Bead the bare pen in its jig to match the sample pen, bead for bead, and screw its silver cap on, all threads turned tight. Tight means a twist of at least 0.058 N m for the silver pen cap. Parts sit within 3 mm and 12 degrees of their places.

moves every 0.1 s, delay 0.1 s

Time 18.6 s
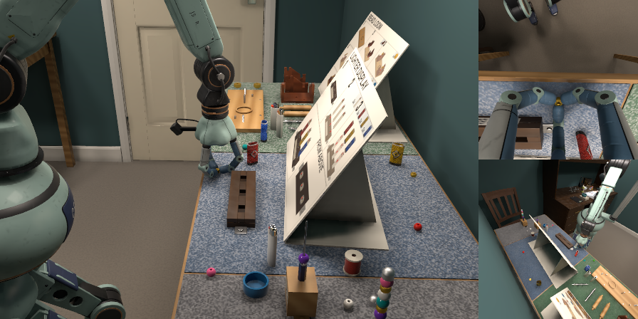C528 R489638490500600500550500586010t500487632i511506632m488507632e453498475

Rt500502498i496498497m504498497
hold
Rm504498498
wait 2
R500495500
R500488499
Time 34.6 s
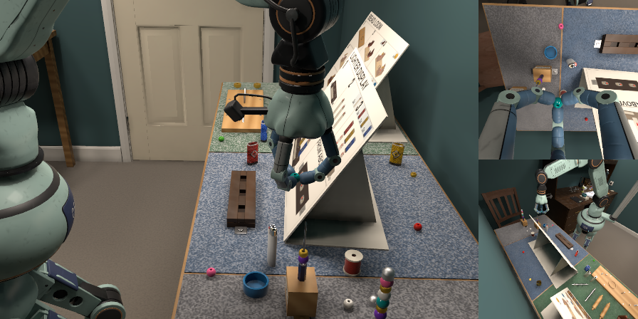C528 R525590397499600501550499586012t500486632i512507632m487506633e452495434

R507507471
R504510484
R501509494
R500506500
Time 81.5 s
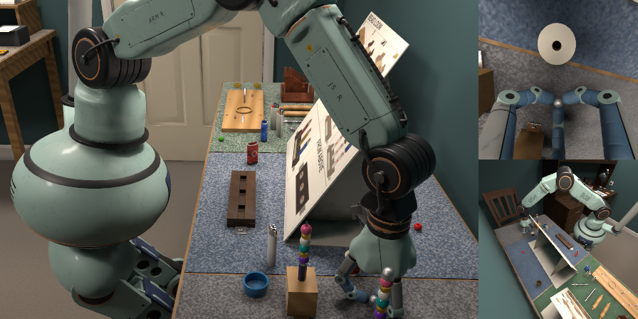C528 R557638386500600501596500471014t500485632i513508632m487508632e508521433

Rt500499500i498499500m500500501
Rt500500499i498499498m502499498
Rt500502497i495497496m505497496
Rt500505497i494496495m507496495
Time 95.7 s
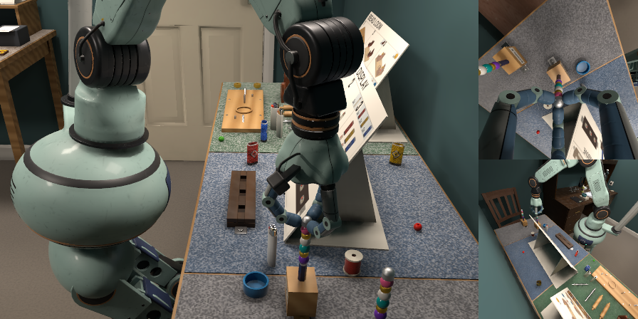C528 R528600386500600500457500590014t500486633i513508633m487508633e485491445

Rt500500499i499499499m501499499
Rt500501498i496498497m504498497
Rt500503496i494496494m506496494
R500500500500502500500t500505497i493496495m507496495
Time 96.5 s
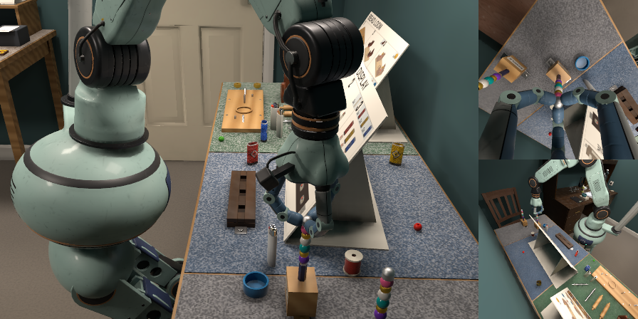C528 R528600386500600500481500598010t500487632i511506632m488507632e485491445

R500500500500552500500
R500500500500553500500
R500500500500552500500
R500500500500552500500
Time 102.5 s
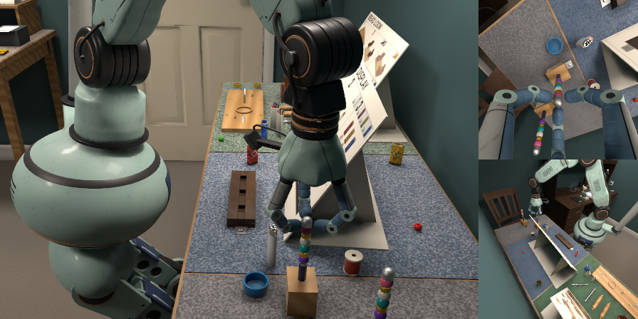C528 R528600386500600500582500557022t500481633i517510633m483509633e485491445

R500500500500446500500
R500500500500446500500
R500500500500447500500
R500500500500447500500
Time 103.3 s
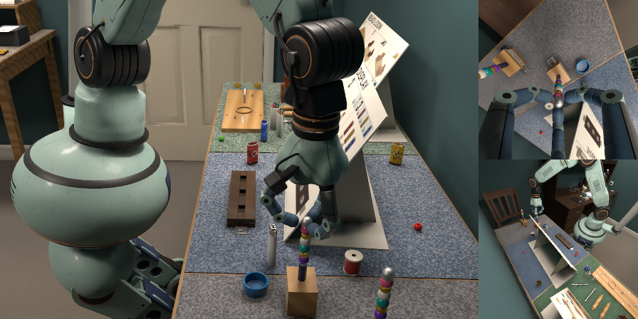C528 R528600386500600501458499591022t500481633i517510633m483509633e485491445

hold
hold
Rt500505500i495497500m505498500
hold
Rt500505500m505498500
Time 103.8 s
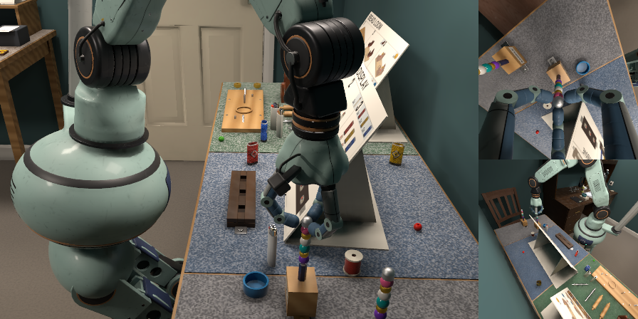C528 R528600386500600501456499590018t500484633i515509633m485509633e485491445

Rt500505500i495497500m505497500
Rt500500499i499499499m501499499
Rt500501498i496498497m503498497
Rt500503496i494496494m506496494
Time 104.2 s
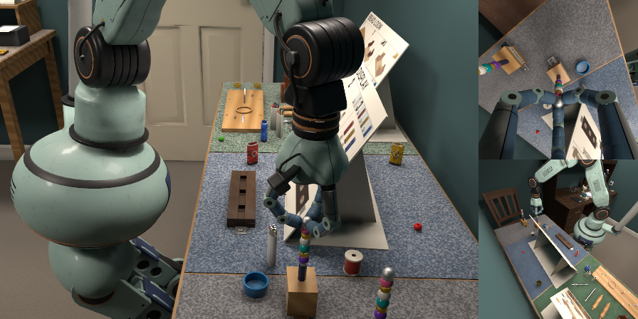C528 R528600386500600501456499590012t500486633i512507633m488507633e485491445

Rt500505496i492496494m508496494
R500499500500502500500i493496495m507496495
R500499500500512500500i494497496m506497496
R500499500500524500500t500504498
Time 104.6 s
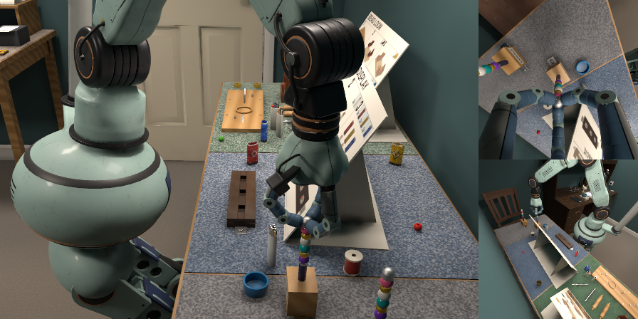C528 R528600386500600501459499591010t500487632i511506632m488506632e485491445

R500500500500538500500
R500500500500547500500
R500500500500551500500
R500500500500553500500
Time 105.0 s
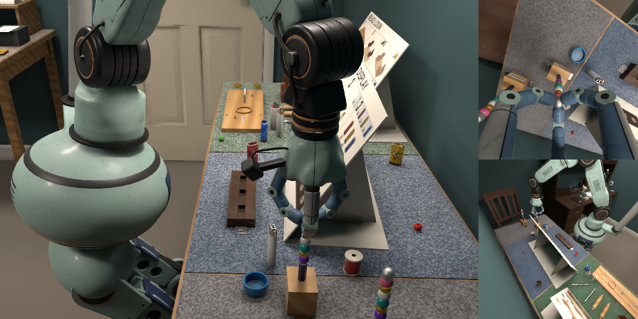C528 R528600386500600501518499598010t500487632i511506632m489507632e485491445

R500500500500552500500
R500500500500553500500
R500500500500553500500
R500500500500552500500
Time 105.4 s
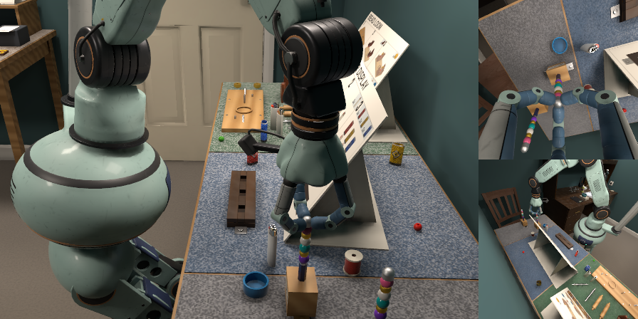C528 R528600386500600500583500556010t500487632i511506632m489507632e485491445

R500500500500552500500
R500500500501552500500
R500500500501553500500
R500500499500552500500
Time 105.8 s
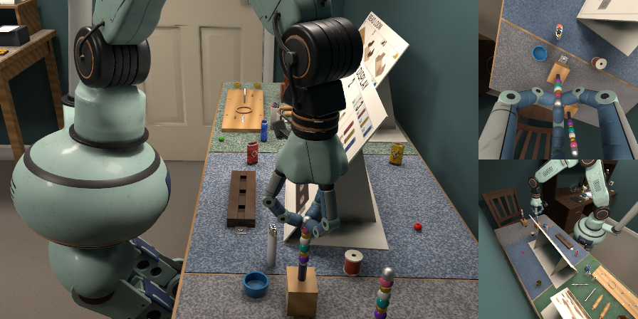C528 R528600386500600501596500471010t500487632i511506632m489507632e485491445

R500500500500553500500
R500500500500553500500
R500500500500553500500
R500500500500553500500
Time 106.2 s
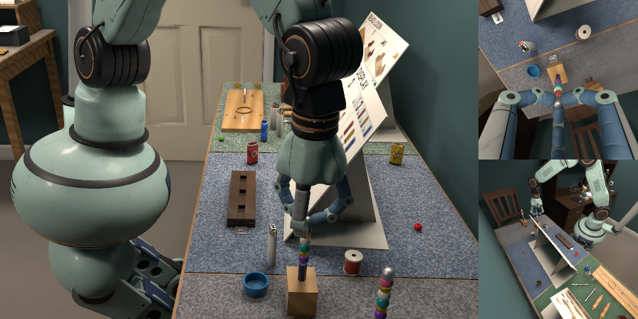C528 R528600386500600500554500416010t500487632i511506632m489507632e485491445

R500500500500552500500
R500500500500552500500
R500500500500552500500
R500500500500553500500
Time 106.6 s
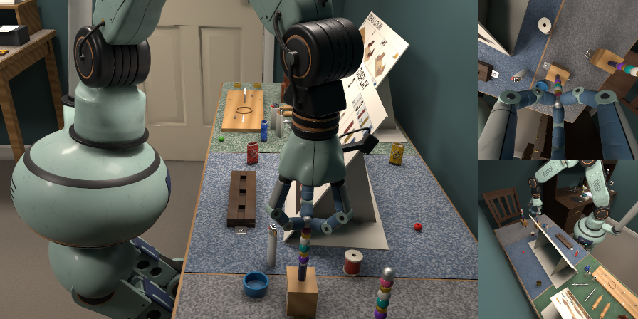C528 R528600386500600500479500402010t500487632i511506632m489507632e485491445

R500500500500552500500m505495496
R500500500500553500500
R500500500500552500500
R500500500500552500500
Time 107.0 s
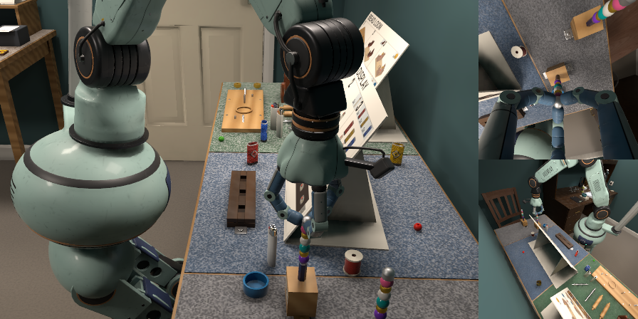C528 R528600386500600500416500446010t500487632i511506632m488506632e485491445

R500500500500553500500
R500500500500552500500
R500500500500553500500
R500500500500551500500
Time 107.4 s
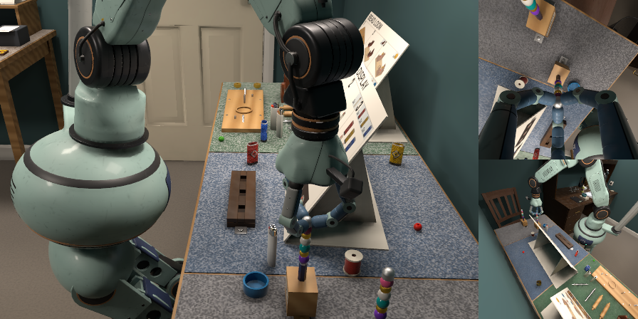C528 R528600386500600501403500523010t500487632i511506632m488506632e485491445

R500500500500543500500
R500500500500532500500
R500500500500517500500
R500500500500506500500
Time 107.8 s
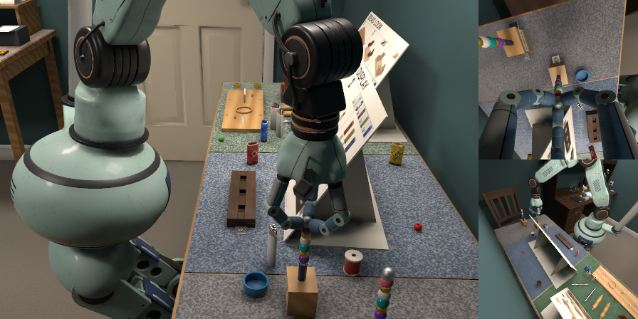C528 R528600386500600500430500572010t500487632i511506632m488506632e485491445

hold
hold
R500500499500498500500t500502498i497499498m503498498
R500500499500496500500t500500499i499500500m501500500
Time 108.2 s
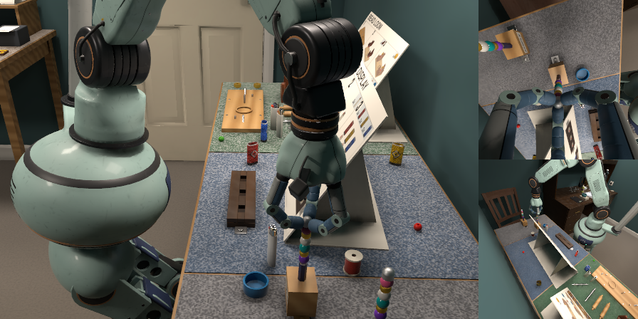C528 R528600386500600500432500573010t500487632i511506632m488506632e485491445

R500500500500490500500t500498500i502501500m498501500
R500500500500482500500t500496500i504502500m496502500
R500500500500471500500t500496500
R500500500500462500500
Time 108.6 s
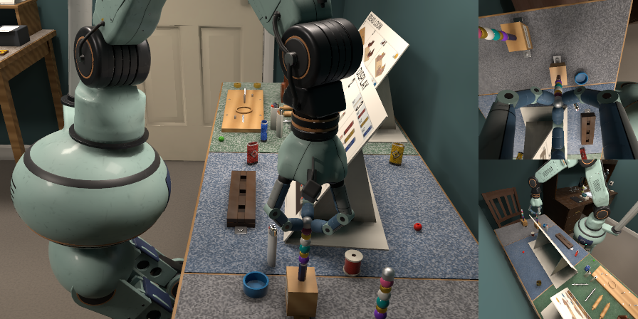C528 R528600386500600501418500557016t500484632i514507632m486508632e485491445

R500500500500453500500i502501500
R500500500500449500500t500499501m499501501
R500500500500447500500i501501501
R500500500500446500500
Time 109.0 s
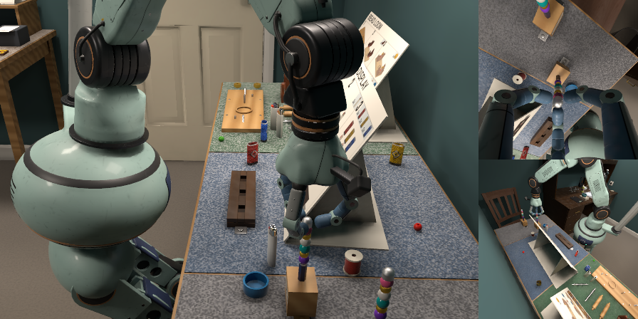C528 R528600386500600501401500489020t500481632i516509632m484509632e485491445

R500500500500447500500
R500500500500446500500
R500500500500447499500
R500500501500447499500
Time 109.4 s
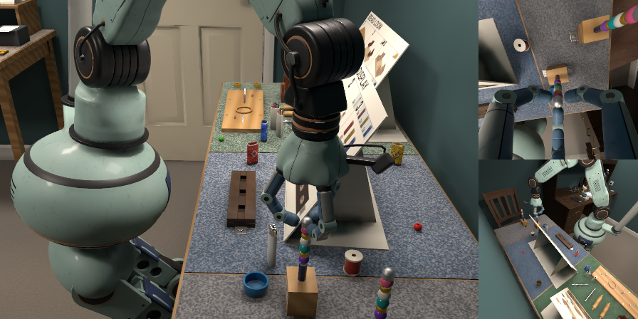C528 R528600386500600500439500420021t500481633i517509633m484509633e485491445

R500500500500447500500
R500500500500446500500
R500500500500447500500
R500500500500446500500
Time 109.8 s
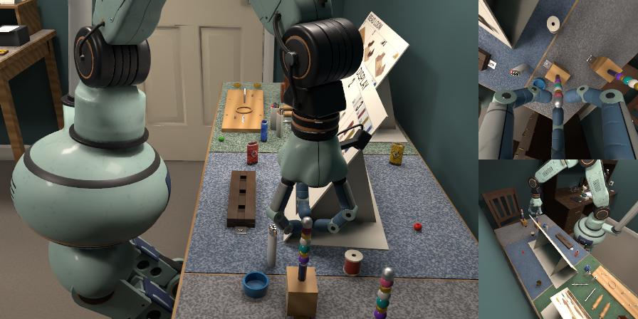C528 R528600386500600501515501401021t500481633i517509633m484509633e485491445

R500500500500445500500
R500500500500447500500
R500500500500447500500
R500500500500447500500
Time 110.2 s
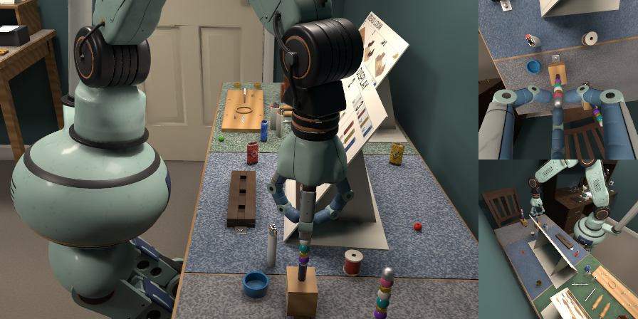C528 R528600386500600501582500443021t500481633i517509633m484509633e485491445

R500500500500446500500
R500500500500446500500
R500500500500447500500
R500500500500446500500
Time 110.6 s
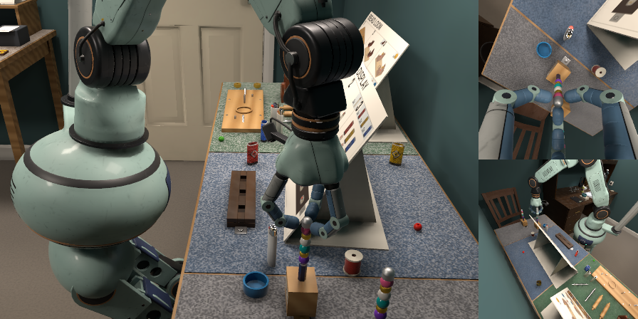C528 R528600386500600501596500529021t500481633i517509633m484509633e485491445

R500500500500446500500
R500500500499446500500
R500500500499446500500
R500499500500447500500
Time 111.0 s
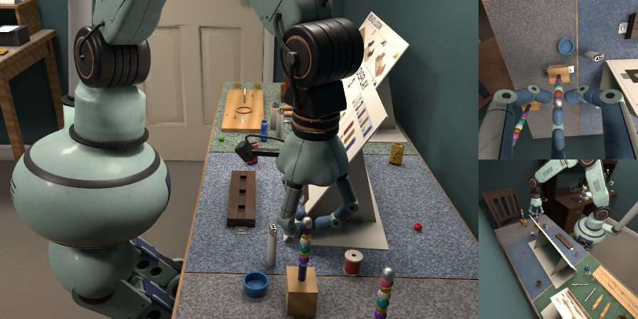C528 R528600386500600500552500585021t500481633i517509633m484509633e485491445

R500499500500447500500
R500500500500449500500
R500500500500456500500
R500500500500468500500
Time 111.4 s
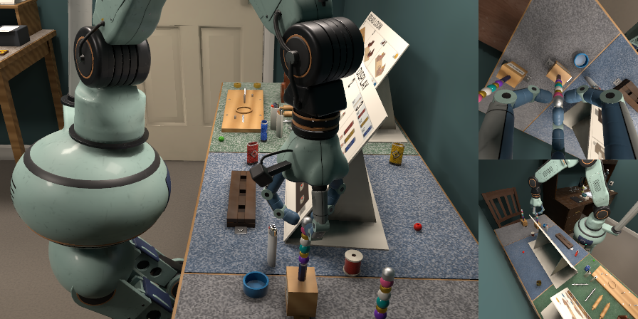C528 R528600386500600500478500598021t500481633i517509633m484509633e485491445

R500500500500482500500
hold
hold
hold
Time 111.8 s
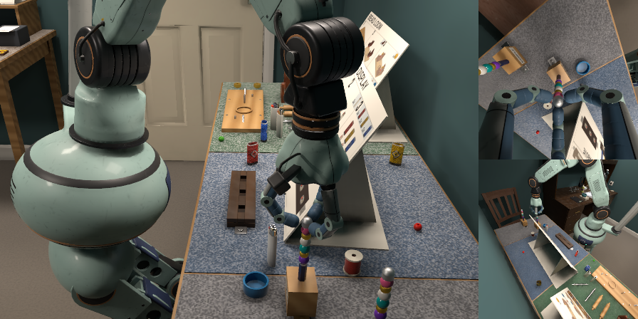C528 R528600386500600500456500590021t500481633i517509633m484509633e485491445

Rt500506500i495498500m505498500
hold
Ri495498500m505498500
Rt500505500i495497500m505497500
Rt500500499i498499499m502499499
Rt500502497i496497496m504497496
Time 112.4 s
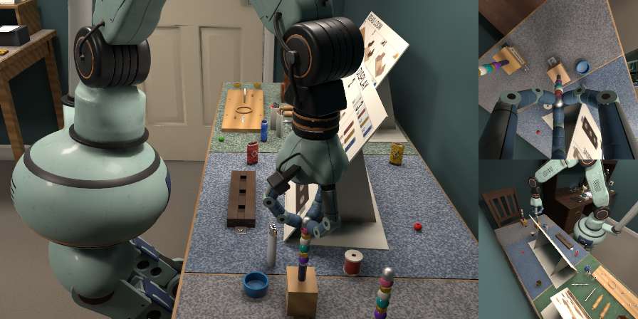C528 R528600386500600500457500590012t500487633i512508634m488507633e485491445

Rt500504496i493496494m507496494
Ri493496494
R500500500500506500500
R500500500500518500500i494496496
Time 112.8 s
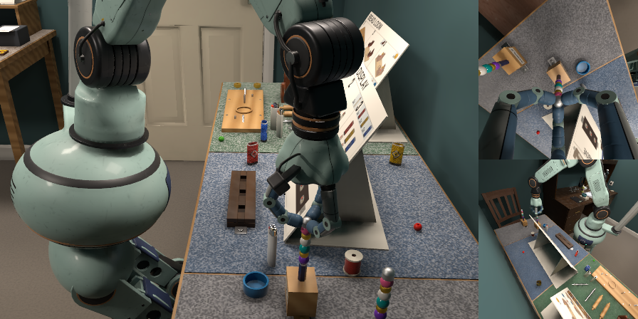C528 R528600386500600500457500590010t500487632i512507632m489506632e485491445

R500500500500532500500
R500500500500543500500
R500500500500550500500
R500500500500552500500
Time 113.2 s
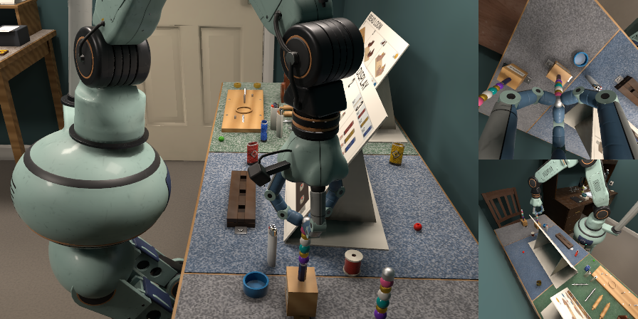C528 R528600386500600500500500600010t500487632i512506632m489507632e485491445

R500500500500553500500
R500500500500552500500
R500500500500552500500
R500500500500552500500
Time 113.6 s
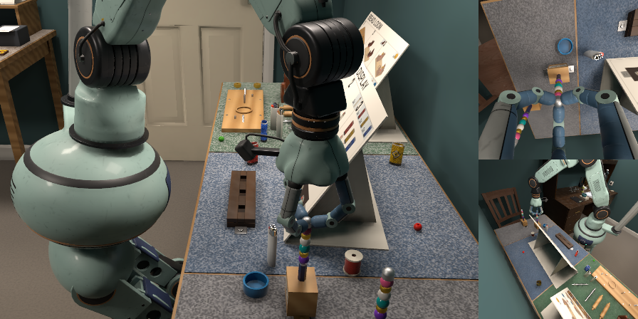C528 R528600386500600500578500563010t500487632i512506632m489507632e485491445

R500500500500552500500i493498496m505495496
R500500500500552500500
R500500500501553500500
R500500500500553499500
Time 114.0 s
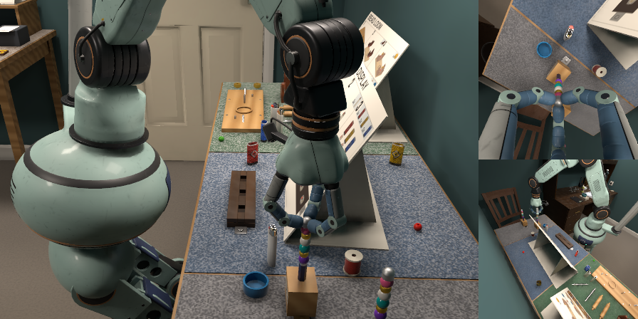C528 R528600386500600500600500500010t500487632i512506632m489507632e485491445

R500500500500551500500
R500500500500552500500
R500500499500552500500
R500500500500553500500
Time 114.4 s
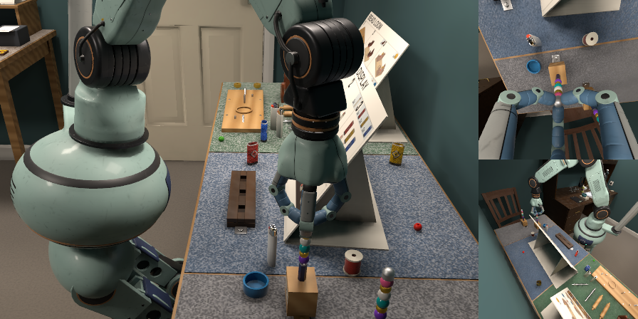C528 R528600386500600500570500429010t500487632i512506632m489506632e485491445

R500500500500552500500
R500500500500552500500
R500500500500553500500
R500500500500552500500
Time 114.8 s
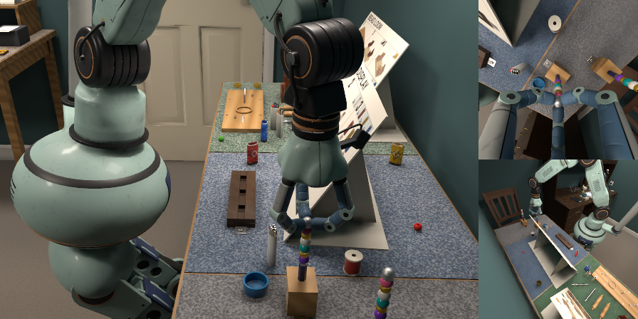C528 R528600386500600500498500400010t500487632i512506632m489506632e485491445

R500500500500553500500
R500500500500552500500
R500500500500553500500
R500500500500552500500
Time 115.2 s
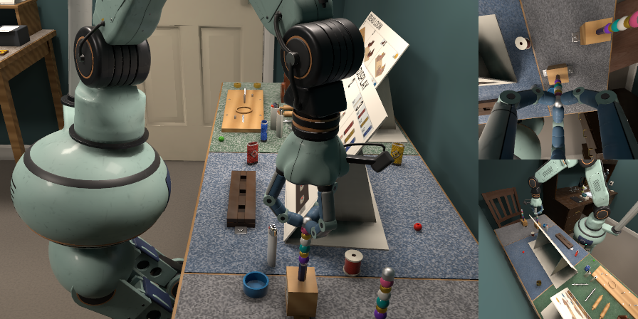C528 R528600386500600501428500431010t500487632i512506632m489506632e485491445

R500500500500553500500
R500500500500553500500
R500500500500552500500
R500500500500553500500
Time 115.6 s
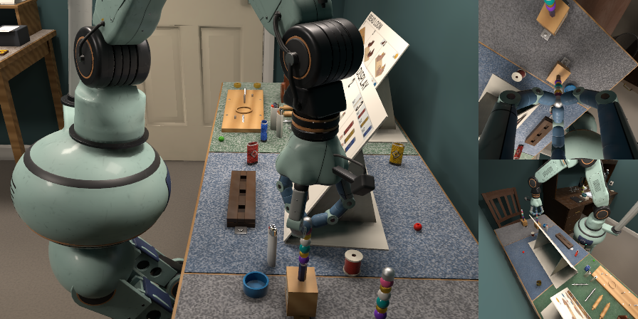C528 R528600386500600501400500503010t500487632i512506632m489506632e485491445

R500500500500547500500
R500500500500537500500
R500500499500524501500
R500500499500511501500
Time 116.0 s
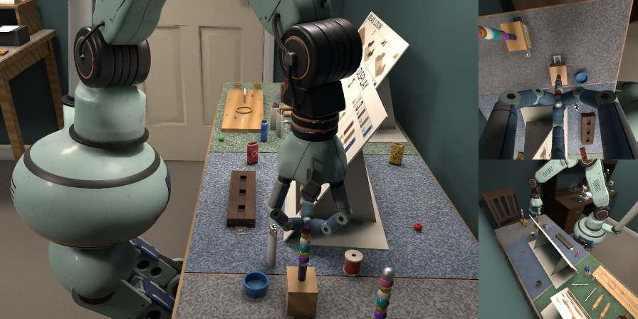C528 R528600386500600501425500566010t500487632i512506632m489506632e485491445

hold
hold
R500500500500498500500t500503498i495498497m504496497
R500500500500495500500t500501499i498499499m501499499
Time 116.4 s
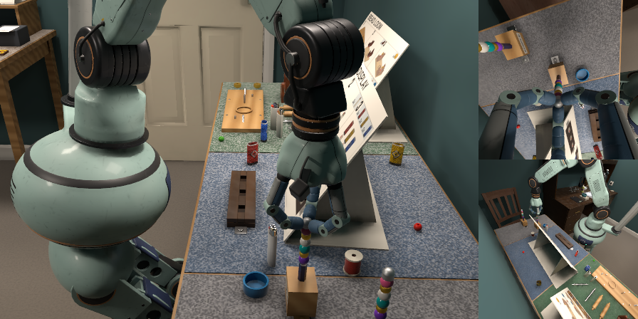C528 R528600386500600500432499573010t500487632i512506632m489506632e485491445

R500500500500490500500t500499500i501501500m499501500
R500500500500483500500t500497500i503502500m497502500
R500500500500471500500t500495500i504502500m497502500
R500500500500461500500t500496500
